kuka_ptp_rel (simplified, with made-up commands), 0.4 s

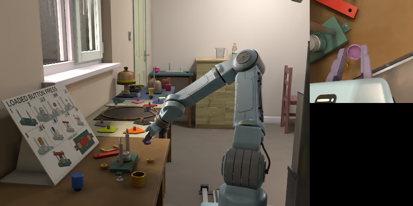R joints 106 43 72 123 -88 23 -146, 402 -375 81, 58 -21 -79, -32 -95 1, 31. Torso joints 461. Camera 216 930 491, 12 -97 -19, -99 -12 -1

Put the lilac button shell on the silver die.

PTP_REL {A1 -7.14, A2 -1.68, A3 2.36, A4 2.28, A5 1.57, A6 -0.16, A7 -0.31}
GRIP(26.5)
